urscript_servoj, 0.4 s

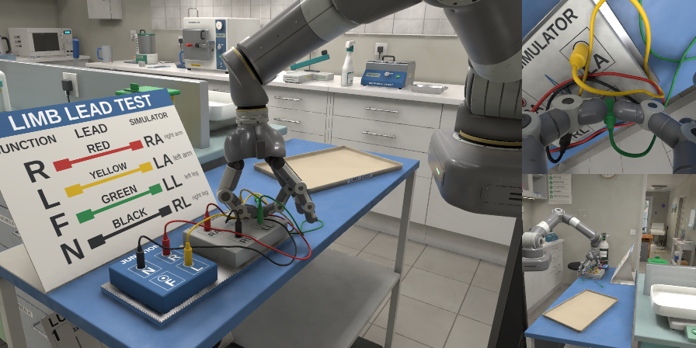R joints -70 62 -76 120 45 87 86, 479 121 62, -10 9 -99, -90 -44 5, 5, tips 0 -14 158, 30 94 176, 0 14 160, -30 94 176. Torso joints 790. Base. Camera 299 857 409, 22 -92 -33, -97 -24 1
servoj([-1.2233, 1.0847, -1.3308, 2.0969, 0.7924, 1.5181, 1.5038])
rq_move(247)
set_thumb([0.000, -0.014, 0.158])
set_index([0.030, 0.094, 0.176])
set_middle([0.000, 0.014, 0.160])
set_ring([-0.030, 0.094, 0.176])
set_torso([0.790])
set_base([0.000, 0.000, 0.0000])

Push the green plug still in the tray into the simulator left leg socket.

servoj([-1.2182, 1.1015, -1.3128, 2.1010, 0.8201, 1.5042, 1.4986])
rq_move(255)
set_thumb([0.000, 0.001, 0.149])
set_index([0.030, 0.095, 0.176])
set_middle([0.000, -0.009, 0.145])
set_ring([-0.030, 0.095, 0.176])
